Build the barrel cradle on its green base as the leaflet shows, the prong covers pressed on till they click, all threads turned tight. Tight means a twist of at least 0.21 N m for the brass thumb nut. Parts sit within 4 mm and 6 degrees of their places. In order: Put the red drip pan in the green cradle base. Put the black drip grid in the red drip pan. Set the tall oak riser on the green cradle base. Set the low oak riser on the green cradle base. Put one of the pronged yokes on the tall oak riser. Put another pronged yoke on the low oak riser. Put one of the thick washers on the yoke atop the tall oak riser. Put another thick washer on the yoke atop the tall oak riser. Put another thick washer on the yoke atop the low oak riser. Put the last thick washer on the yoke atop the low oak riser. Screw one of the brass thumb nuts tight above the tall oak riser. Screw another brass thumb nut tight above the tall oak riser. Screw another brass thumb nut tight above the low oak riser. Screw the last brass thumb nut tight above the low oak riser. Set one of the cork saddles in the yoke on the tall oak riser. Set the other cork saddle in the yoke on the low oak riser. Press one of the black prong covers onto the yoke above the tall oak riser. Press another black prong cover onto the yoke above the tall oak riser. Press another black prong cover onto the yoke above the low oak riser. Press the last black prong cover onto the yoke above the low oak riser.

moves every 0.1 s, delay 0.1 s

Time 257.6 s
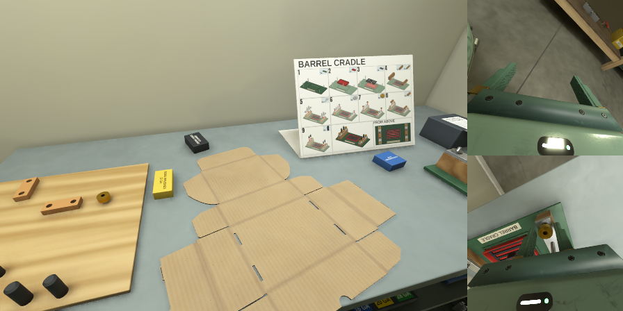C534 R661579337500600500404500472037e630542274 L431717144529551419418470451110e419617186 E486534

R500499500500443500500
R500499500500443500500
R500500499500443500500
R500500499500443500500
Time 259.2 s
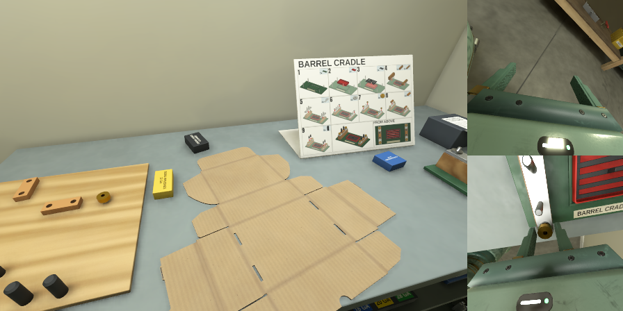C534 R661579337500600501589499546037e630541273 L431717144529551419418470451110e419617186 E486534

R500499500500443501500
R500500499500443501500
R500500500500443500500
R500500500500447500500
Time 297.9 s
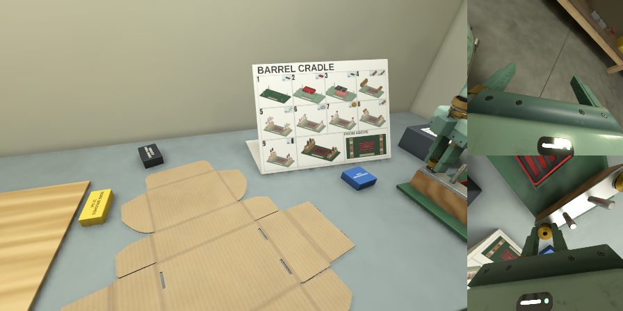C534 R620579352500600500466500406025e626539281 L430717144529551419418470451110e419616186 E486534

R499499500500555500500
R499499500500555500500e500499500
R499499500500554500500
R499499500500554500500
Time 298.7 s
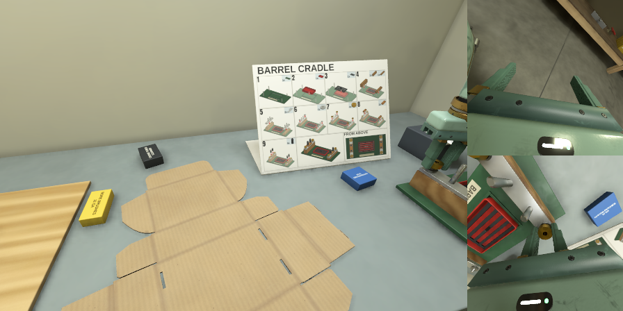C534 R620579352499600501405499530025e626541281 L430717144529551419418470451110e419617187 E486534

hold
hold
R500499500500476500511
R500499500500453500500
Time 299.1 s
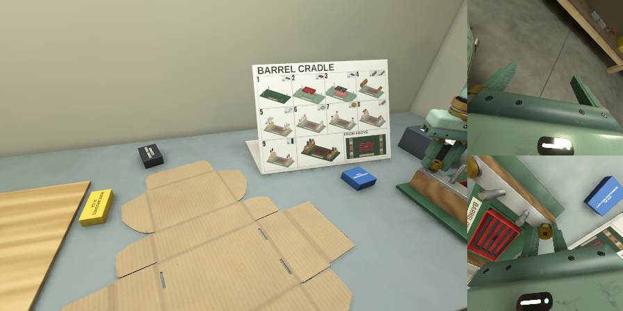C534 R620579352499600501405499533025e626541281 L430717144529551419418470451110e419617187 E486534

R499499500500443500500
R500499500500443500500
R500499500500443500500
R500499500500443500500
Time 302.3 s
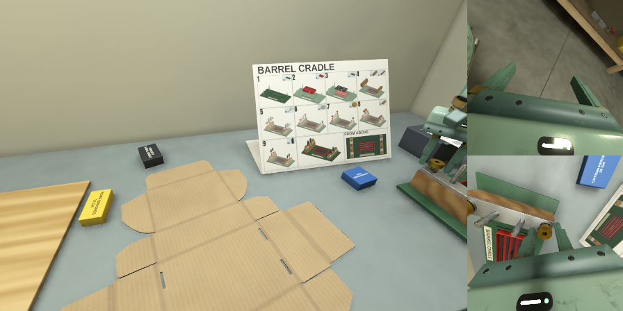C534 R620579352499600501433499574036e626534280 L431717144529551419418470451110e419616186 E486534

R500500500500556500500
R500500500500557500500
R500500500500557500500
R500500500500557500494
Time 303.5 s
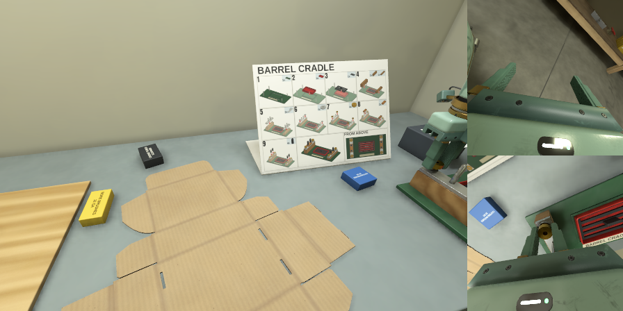C534 R620579352500600501599500483026e626537280 L430717144530551419418470451110e419617187 E486534

R499499500500556500500
R499499500501557500500
R499499499501557500500
R499499499500557500500
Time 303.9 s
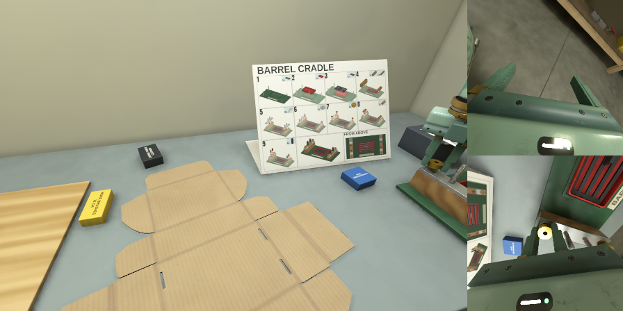C534 R620579352500600501554501416026e626538280 L430717144529551419418470451110e419617187 E486534

R499499500500557500500
R499499500500557500500e500499500
R499499500500557500500
R499499500500557500500
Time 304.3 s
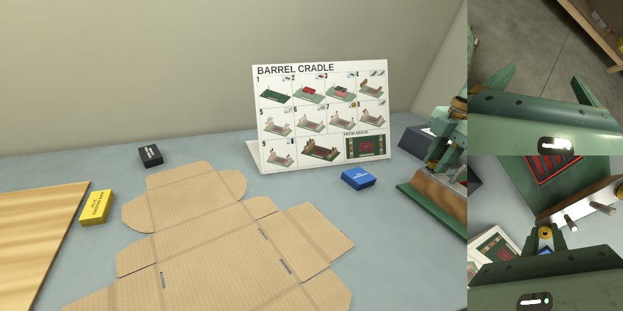C534 R620579352500600501474501403026e626539281 L430717144529551419418470451110e419617187 E486534

R499499500501556500500
R499499500501557500500
R499499500500557500500
R499499500501557500500
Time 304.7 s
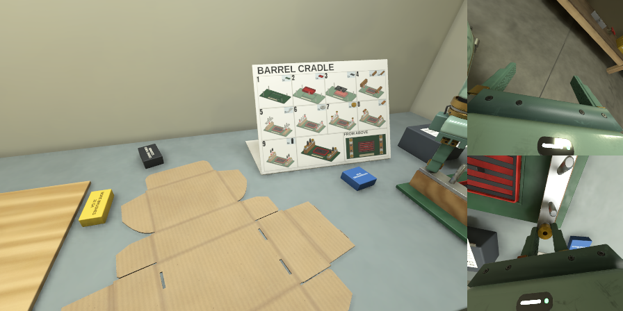C534 R620579352500600500411500454026e626540281 L430717144529551419418470451110e419617187 E486534

R499499500501557500500
R499499500500553500500
R499499501500534500500
hold
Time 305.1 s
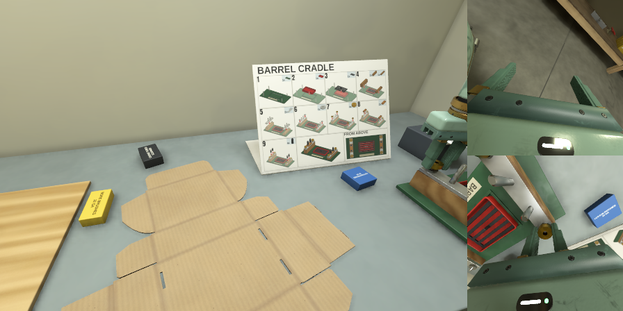C534 R620579352500600500404500529026e626541281 L430717144529551419418470451110e419617187 E486534

R499499500501502500500
hold
hold
R499499500500476500511
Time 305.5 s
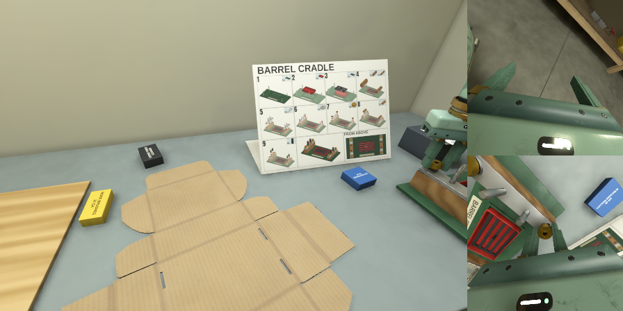C534 R620579352500600501406500534026e626541281 L430717144529551419418470451110e419617187 E486534

R499499500500453500500
R500499501500443500500e501494498
R501499500500443500500
R500499499500444500500
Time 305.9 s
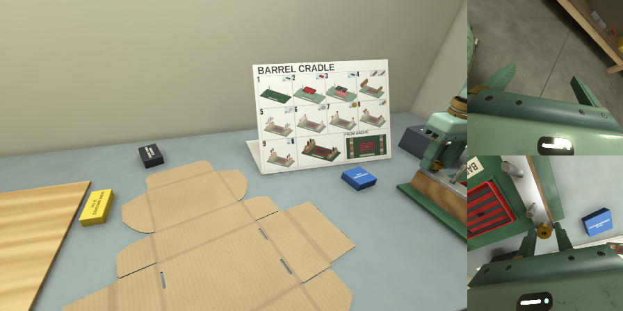C534 R620579352500600501404500471037e626539281 L431717144529551419418470451110e419617186 E486534

R500500499500443500500
R500500500500443500500
R500499500500443500500
R500499500500443500500
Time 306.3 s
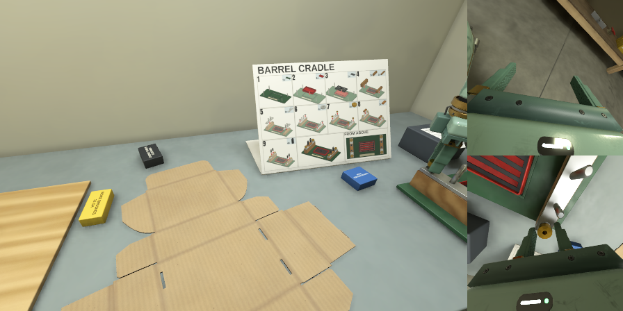C534 R620579352500600501457501410037e626539281 L431717144529551419418470451110e419617186 E486534

R501499499500443500500
R500499500500443500500
R500500500500444500500
R500500500500444500500
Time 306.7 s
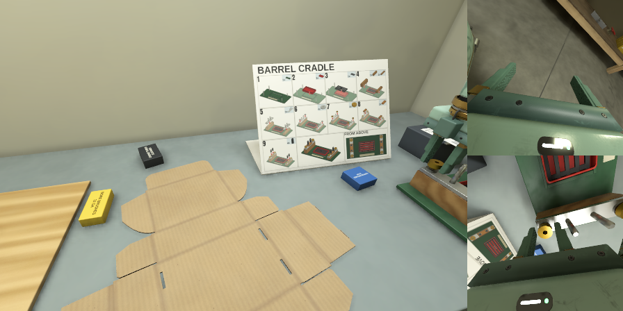C534 R620579352499600501538501407037e626538281 L431717144529551419418470451110e419617186 E486534

R500499499500443500500
R500499499500443500500e501496498
R500500500500444500500
R500500500501444500500
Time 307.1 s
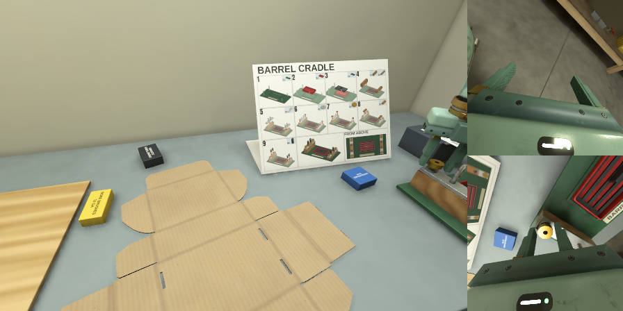C534 R620579352499600501594501465037e626537280 L431717144530551419418470451110e419617187 E486534

R500499500501443500500
R500499499500443500500
R500499499500443500500
R500500500500443500500
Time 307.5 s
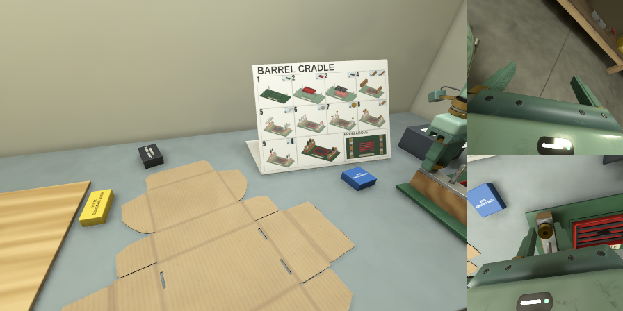C534 R620579352499600501589500545037e626536280 L431717144530551419418470451110e419617187 E486534

R500500500500443500500
R500499500500443500500e499495500
R500499499500443500500 Le499500499
R500499499500443500500e499496499
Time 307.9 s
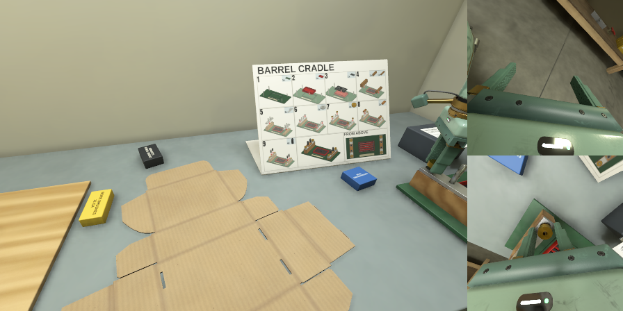C534 R620579352499600501527499596037e626536280 L431717144530551419418470451110e420617187 E486534

R500500500500443500500
R500499500500443500500
R500500499500447500500
R500500500500466500500
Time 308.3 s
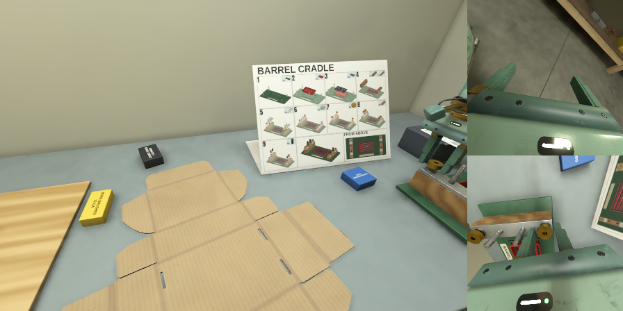C534 R620579352499600501447499585037e626534280 L430717144530551419418470451110e420617187 E486534

R500499500
hold
R500499499500500500500
hold
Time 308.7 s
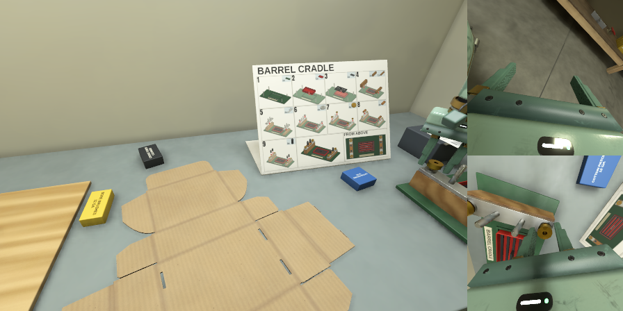C534 R620579352499600501431499572037e626534280 L431717144530551419418470451110e420617187 E486534

hold
R500500500500524500485
R500500500500547500500
R500500500500556500500
R500500500500556500500
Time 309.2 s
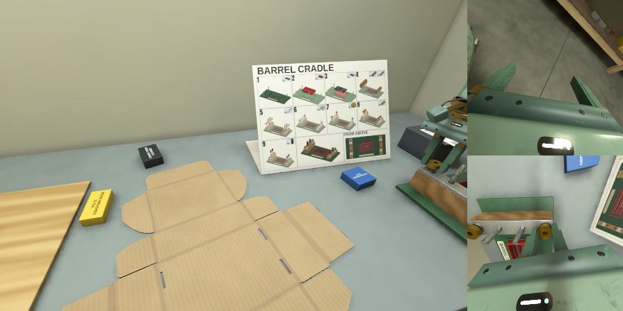C534 R620579352499600501477499597026e626535280 L430717144529551419418470451110e420617187 E486534

R500500500500557500500
R500500500500557500494e501500500
R500500500500557500500 Le497500497
R500500500500557500500
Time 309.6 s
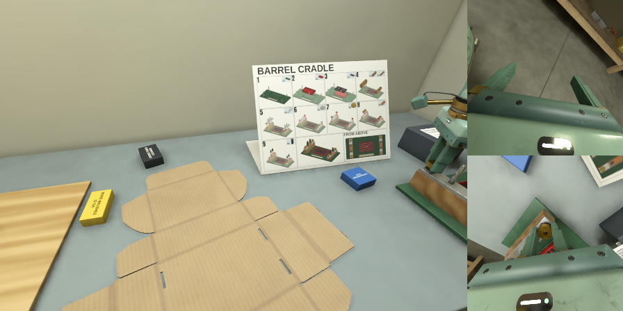C534 R620579352499600501556500583026e626536280 L430717144530551419418470451110e419617187 E486534

R500500500500557500500
R500500500500557500500e501500500
R500500500500557500500
R500500500500557500500
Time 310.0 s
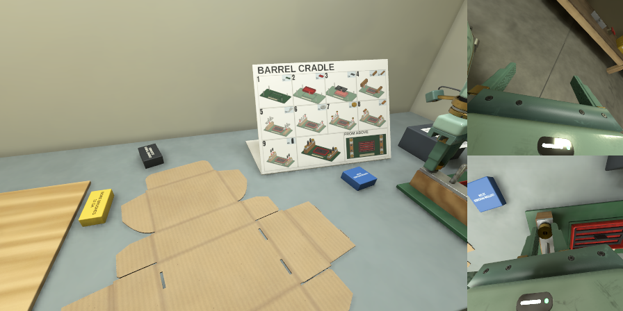C534 R620579352500600501599500514026e626536280 L430717144529551419418470451110e419617186 E486534

R499500500500557500500
R499500500500557500500
R499500500500557500500
R499500500500557500500
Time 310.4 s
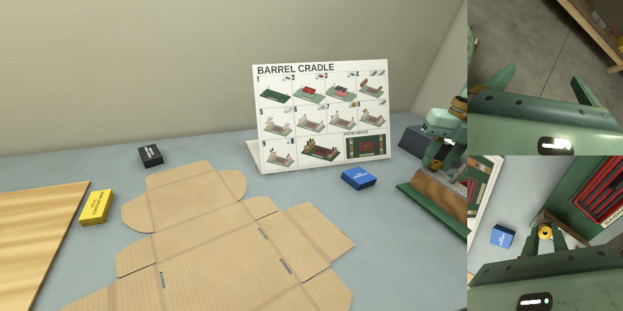C534 R620579352500600501577501436026e626538280 L430717144529551419418470451110e419617186 E486534

R499500500500557500500
R499500500500557500500e501498500
R499500500500557500500
R499500500500557500500
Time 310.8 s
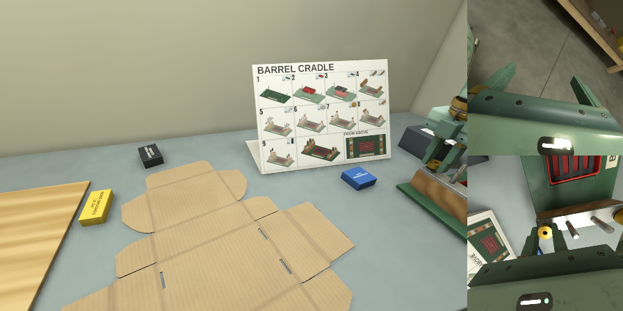C534 R620579352500600501505501400026e626538281 L431717144529551419418470451110e419617186 E486534

R499500500500557500500
R499500500500557500500
R499500500500557500500
R499500500500557500500
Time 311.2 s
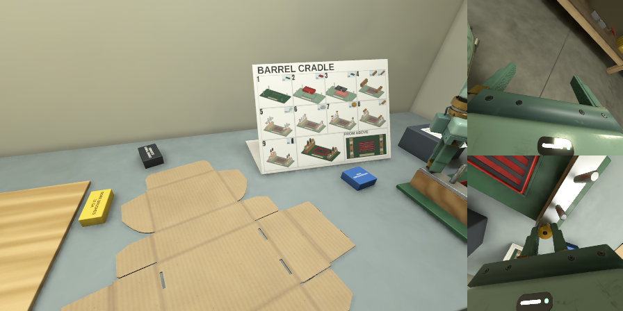C534 R620579352500600500429500429026e626539281 L430717144529551419418470451110e419616186 E486534

R499500500500557500500
R499500500501556500500
R499500500501556500500
R499500500500554500500
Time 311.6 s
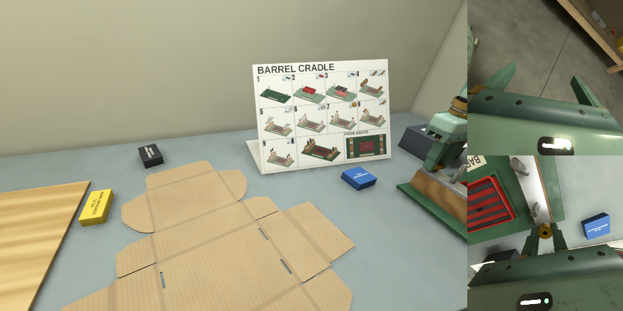C534 R620579352500600501400500504026e626541281 L430717144529551419418470451110e419616186 E486534

R499500500500534500500
R499500500500513500500
hold
hold
